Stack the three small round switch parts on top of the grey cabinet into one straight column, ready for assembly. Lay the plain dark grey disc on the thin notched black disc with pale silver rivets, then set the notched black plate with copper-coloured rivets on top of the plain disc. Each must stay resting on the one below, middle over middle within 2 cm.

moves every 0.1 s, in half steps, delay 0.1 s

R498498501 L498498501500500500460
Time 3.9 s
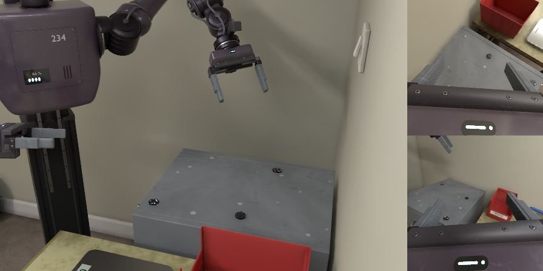C526 R420603460599507510511473404110e297627495 L526596507528573438405514473110e476532618

L497506497501496502460
L494520487501492504460
L493542475503488503500
L492566463504484505500
R498500501 L492580457502482508460
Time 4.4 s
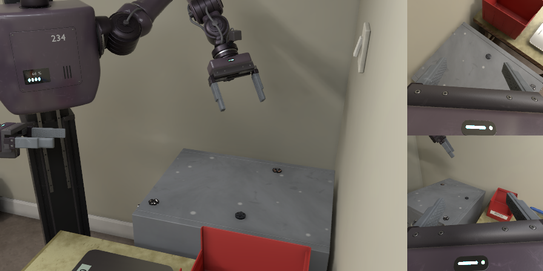C526 R420603460599507510511473404110e297627495 L525605501530575442407511465086e485534612

L493584458502482508462
L492584463504482507500
L492584465504482507500
L492584465502482508500
L494586464502482508500
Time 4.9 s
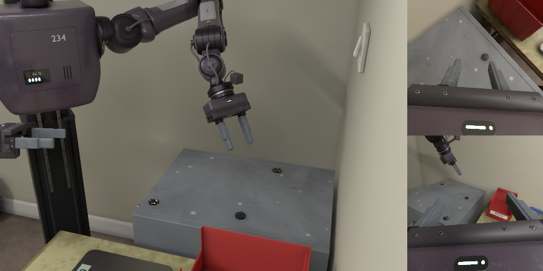C526 R421603460599507510511473404110e297627495 L523629490534580450414505450048e505555597

L497586466504482505500
L495586466504482505500
L494580464504482507500
L496572464504482507500
L498556469502484506500
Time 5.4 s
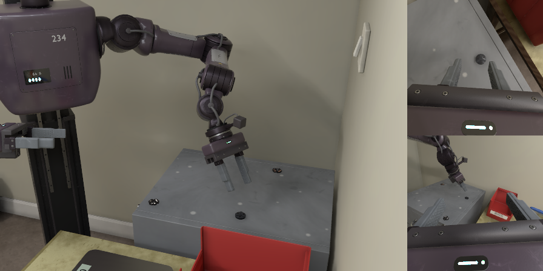C526 R421603460599507510512473404110e296627495 L523653480536584459424501435048e508591583

L498534478501488504500
L499514488501494504500
L497502497501498502500
L498498501
hold
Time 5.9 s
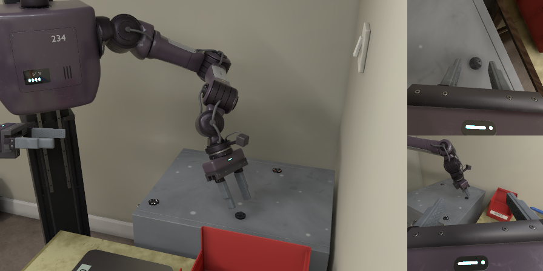C526 R420603460599507510512473404110e296627495 L523658476536585462428500431048e507597578

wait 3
L497496503
hold
hold
L498500501
L503512495
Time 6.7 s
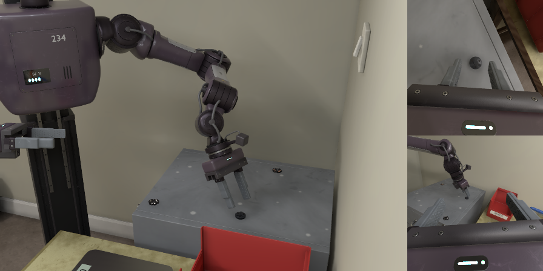C526 R420603460599507510512473404110e296627495 L523658477536585462428500431048e507597578

L508524490
L507528488
L504524493
L501516498
L498510501
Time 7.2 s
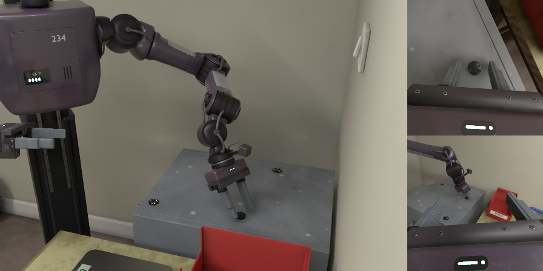C526 R421603460599507510512473404110e296627495 L525665474536585462428500431048e506600577

L498504501499498498500
hold
hold
L499496502500500500475
hold
hold
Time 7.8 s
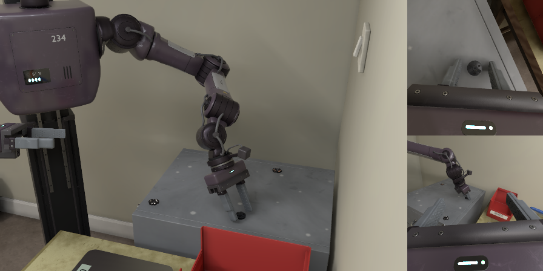C526 R420603460599507510512473404110e296627495 L525665474537585462428500430048e506600577

hold
hold
hold
hold
L498498501500500500495
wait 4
L492484502498506501500
L481468505498512501500
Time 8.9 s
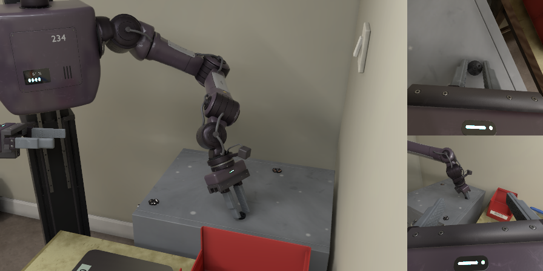C526 R421603460599507510512473404110e296627495 L524665474536585462428500431027e506600577

L452462513500518500500
L422462519500520500500
L407470524500520500500
L404482527500522500500
L402494527500522500500
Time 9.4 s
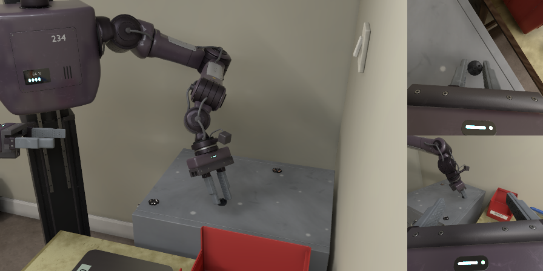C526 R420603460599507510512473404110e296627495 L507656479529585456417500445027e508593583

L401500525500520500500
L401504525500520500500
L406508526501520502500
L429510520501518502500
L458508512500512500500
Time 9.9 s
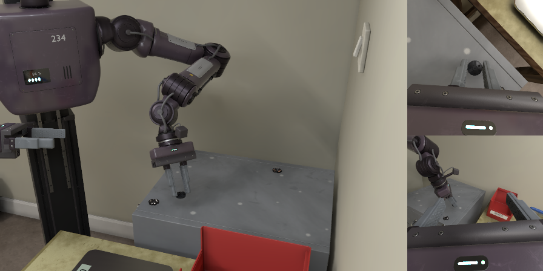C526 R420603460599507510512473404110e297627495 L481657486520585451408500462027e507594585

L481504505500506500500
hold
hold
hold
hold
L477502508
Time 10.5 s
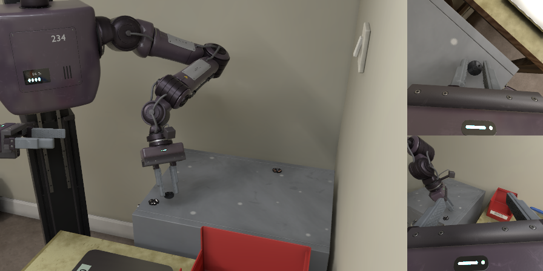C526 R420603460599507510512473404110e297627495 L477658487518585450406500466027e506594586

L456508514
L452516515
L460518511
L473518507
L487516506
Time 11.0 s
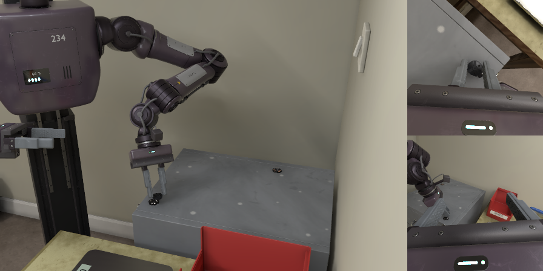C526 R420603460599507510512473404110e296627495 L467662489518585450406500466027e504599585

L497510503
L499506502500500500517
hold
L500500500
hold
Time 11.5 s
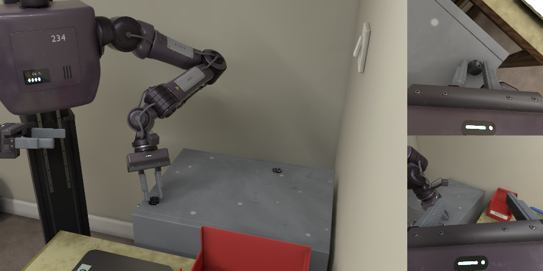C526 R420603460599507510512473404110e297627495 L467664490518585451406500466027e504599586

hold
hold
hold
hold
L501482504498500501494
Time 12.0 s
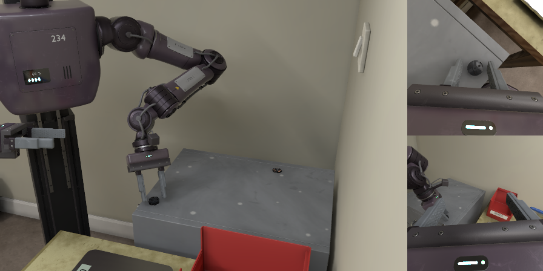C526 R420603460599507510512473404110e297627495 L467664490518585451406500466044e504599586

L510466508498498501500
L544462523500484500500
L575462537502470499500
L591470545502464499500
L596482548500462500500
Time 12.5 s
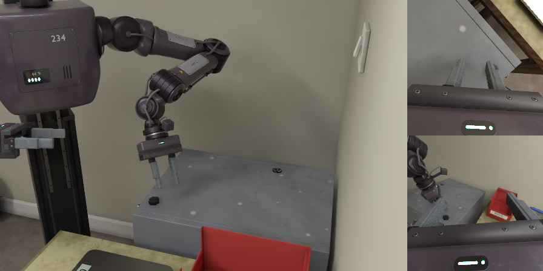C526 R420603460599507510512473404110e297627495 L481655496527585455414499449038e508585590

L599490550500462500500
L597492550499462498500
L596492548499462498500
L596494548502464499500
L596496548500464500500
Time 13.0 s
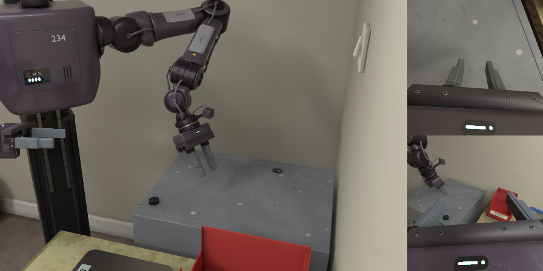C526 R420603460599507510511473404110e297627495 L509653510541585467438500421038e507557594

L595498551500462500500
L595500551500462500500
L595502551500464500500
L594502549501464498500
L592504549501462498500
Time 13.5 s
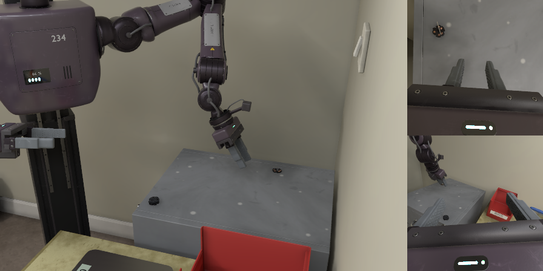C526 R421603460599507510512473404110e297627495 L536653523550585484470500405038e505549595

L585508545500462500500
L573510540500464500500
L552508529502472499500
L530506519502480499500
L513502509499490498500
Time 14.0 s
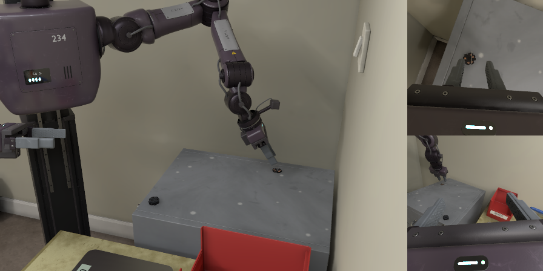C526 R421603460599507510512473404110e296627495 L554656532552585500499500400038e507556595

L501498502499496498500
L496498501
hold
L501500502
L509510504
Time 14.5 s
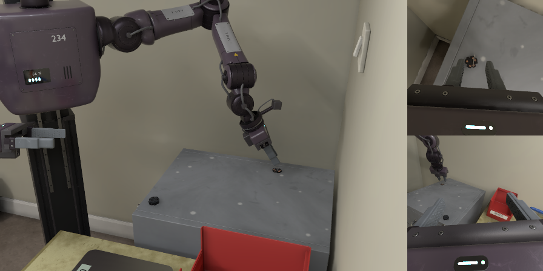C526 R421603460599507510512473404110e296627495 L555656532553585500501500400038e507557595

L516522504
L516526504
L509524504
L502516501500502500500
L498510501
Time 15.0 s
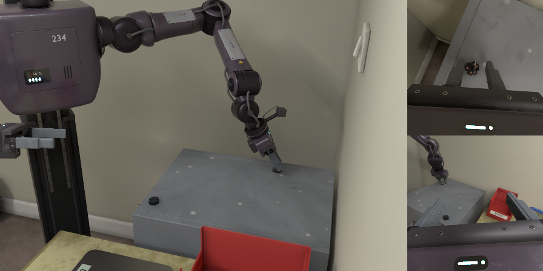C526 R421603460599507510512473404110e296627495 L559663533553585500500500400038e508562594

hold
hold
L498498501500500500462
hold
hold
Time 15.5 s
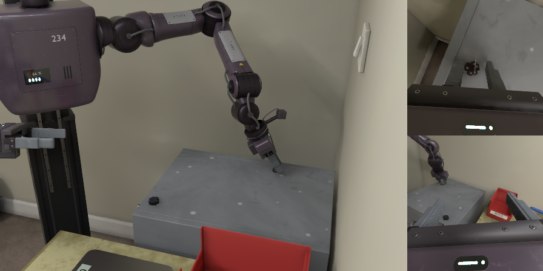C526 R421603460599507510512473404110e296627495 L558664533552585500500500400038e508562594

hold
hold
hold
hold
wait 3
L491484498
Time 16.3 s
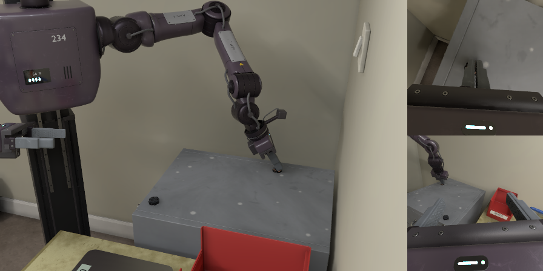C526 R421603460599507510512473404110e296627495 L558664533552585500500500400002e508562594

L479472493500502500500
L455466479500514500500
L430466465498528501500
L419470462500534500500
L415480461500534500500
